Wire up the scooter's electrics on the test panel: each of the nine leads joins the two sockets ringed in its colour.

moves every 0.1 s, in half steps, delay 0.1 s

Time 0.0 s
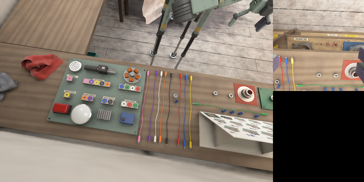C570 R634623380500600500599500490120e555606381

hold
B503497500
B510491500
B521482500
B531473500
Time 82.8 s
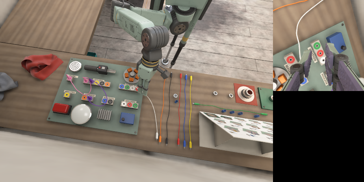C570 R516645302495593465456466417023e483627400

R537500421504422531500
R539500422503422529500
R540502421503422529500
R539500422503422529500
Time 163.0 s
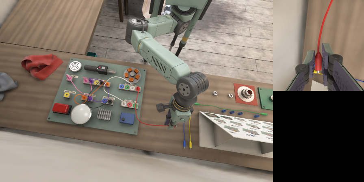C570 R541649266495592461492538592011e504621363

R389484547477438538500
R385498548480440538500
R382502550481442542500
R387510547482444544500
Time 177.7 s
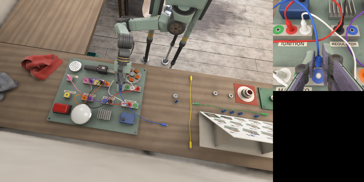C570 R485678319490572431401500514012e484682437

hold
hold
hold
hold
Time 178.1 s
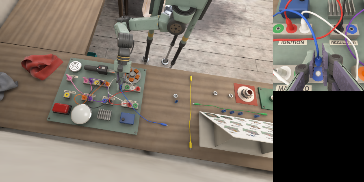C570 R485677319490572431401500514011e484682438

hold
hold
R501490502500500500494
R501482504500500500494
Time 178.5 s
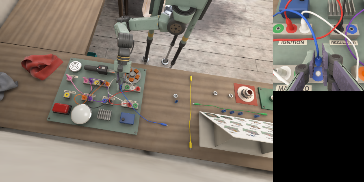C570 R485677319490572431401500514011e484682438

R503482518500500500494
R504490531
R503498525
R501506509
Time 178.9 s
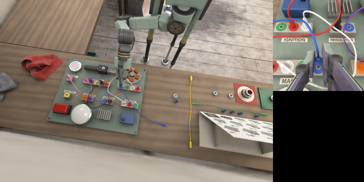C570 R485674324490572431401499514011e484681440

R500512500
R500516500
R500516500
R502516499
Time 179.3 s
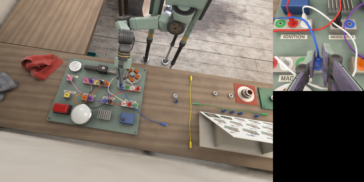C570 R485677324490572431401500514011e485683441

R499514498
R499512498
hold
hold
R501514497503500501500
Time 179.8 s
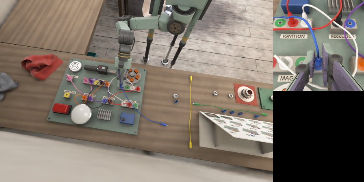C570 R486677324490571430401500514011e485684442

R501518497504498502500
R499524496504484502500
R499528496504476499500
R499522496503494498500
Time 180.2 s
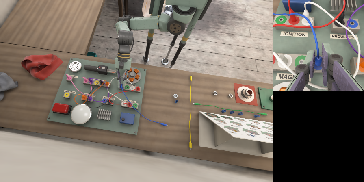C570 R486678324494571430400498507011e486684442

R499522496504520499500
R499522496504536499500
R499522496503534498500
R499522496505508497500
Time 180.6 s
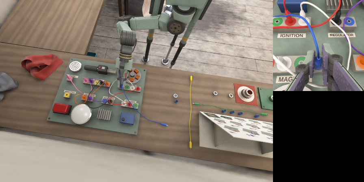C570 R486679324484571431402498520011e486684442

R501518497505482497500
R499508498503480498500
R500498500
R500496500
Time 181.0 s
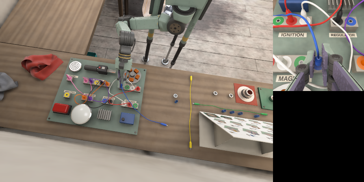C570 R486679324489572431401499514011e486684442

hold
hold
R500498500500500500510
R500500500500500500508
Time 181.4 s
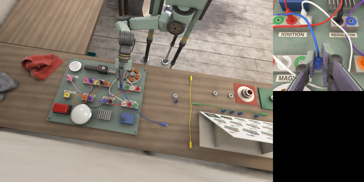C570 R486679324489572432401499514011e485683442

hold
R499500503
R503484518
R506464533
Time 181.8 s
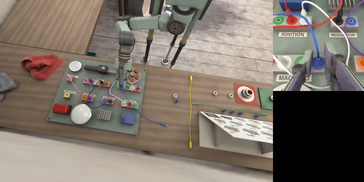C570 R486679324490572432401499514019e485683442

R505438543506502498500
R505420543515504494500
R503404525531508488500
R506396501542512483504
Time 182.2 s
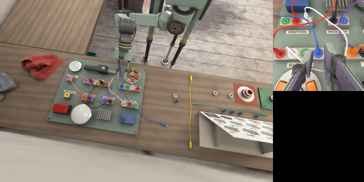C570 R487665333490577437401500516019e483674444

R524402471545524476500
R547416448541538474500e499322393
R570452425526550475500e515356399
R584476410515558475500
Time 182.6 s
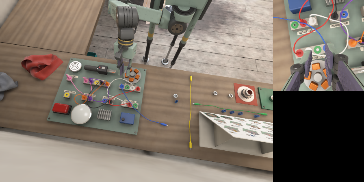C570 R493647326495593464407509537023e478640426

R591496403510562476500
R591502403508562477500
R591500403507562478500e536466383
R589500404506562481500e543476383
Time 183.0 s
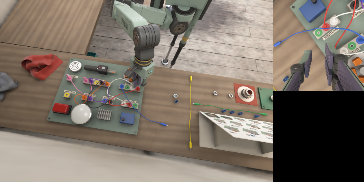C570 R511645306497596473434518573023e484623403

R593502402506564481500
R592502405507564483500
R590508406509564484500
R584520410510562486500
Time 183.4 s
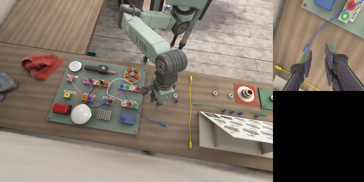C570 R530645286499598481476519595023e495617379

R568552426511556488500
R548580447512546489500
R523604470513534494500
R506608488511522495500
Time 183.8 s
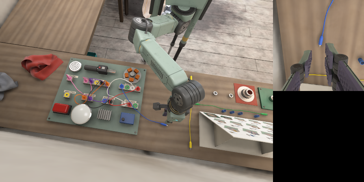C570 R543657272502599490513510599023e508617361

R501606497511518498500
R499596498511516498500
R499578498508512497500e494542487
R497556499506508498500e494534492
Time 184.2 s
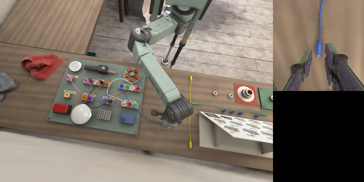C570 R543678271503600498526502597023e508626356

R498528501
hold
hold
hold
hold
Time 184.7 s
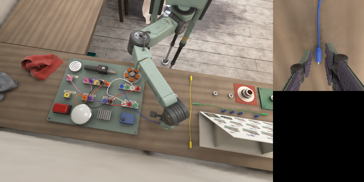C570 R543683271503600499528500596023e507631355

R502514499
R502530499
R502538499500502500500
R502532499
R503520501
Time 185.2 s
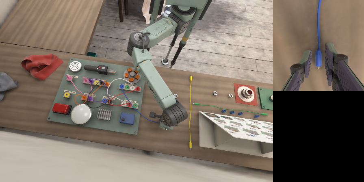C570 R543688271503600499529500596023e506633355

hold
hold
R500500500500500500486
hold
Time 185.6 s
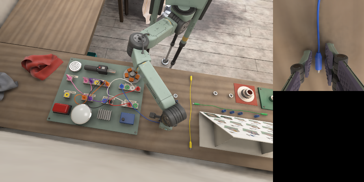C570 R544690271503600499529500596023e506634355

hold
hold
hold
hold
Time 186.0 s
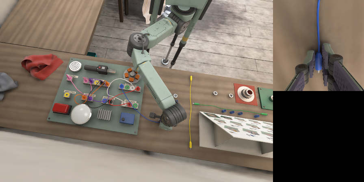C570 R544690271503600499529500596011e506634355

hold
hold
R500478500
R496452501499498498500
R485424503493490500500
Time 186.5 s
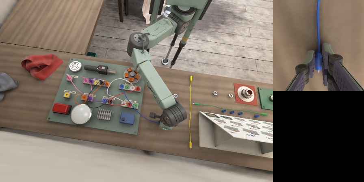C570 R544687271503600499529500596011e506634355

R471410508485480503500
R455398512477468509500
R443394515469460512500
R435398518467456516500
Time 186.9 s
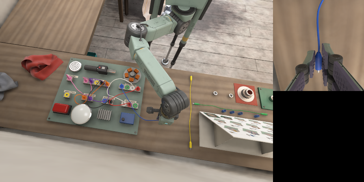C570 R537668273501599487512513598011e503625361

R428402518468454517500
R416418519470452520500e457492578
R401436522472452522500e452508582
R389462526475454524500e450524586
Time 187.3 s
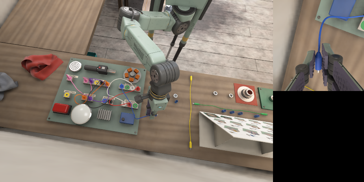C570 R521650277496593464476534591011e494619378

R380478527477454526500
R380494527481456528500
R376500528482458530500
R379504525482460530500
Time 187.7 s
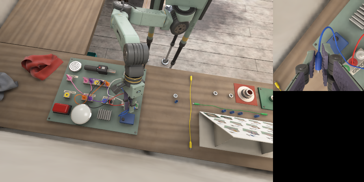C570 R496645283493585448443539572011e485625395

R379506525483460531500
R382512526485460535500
R391524525485460537500
R415550518489462537500
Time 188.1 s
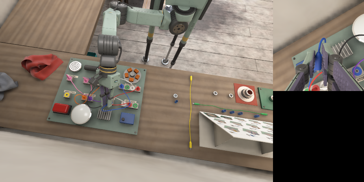C570 R471647288491577436417530547011e479636409

R443574513495464535500
R472588505499468530500
R489590502501474526500
R500586500502480520500
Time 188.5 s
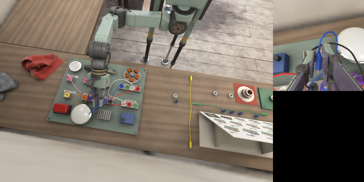C570 R461662291491572431403511524011e477648416

R503580501503484518500
R501564502502490511500
R501548504501496504500
R502526506
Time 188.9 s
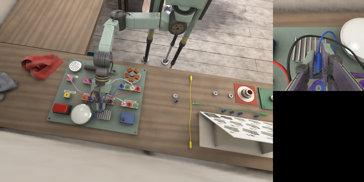C570 R461677291490572431401500514011e477657419

R500510507
R501496512
R503492518
R504490519
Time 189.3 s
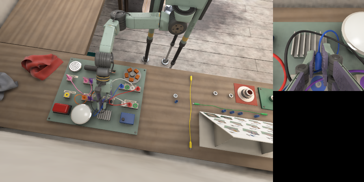C570 R461679293490572431401500514011e477659421

R503492518
R501494516
R500496514
R500498510
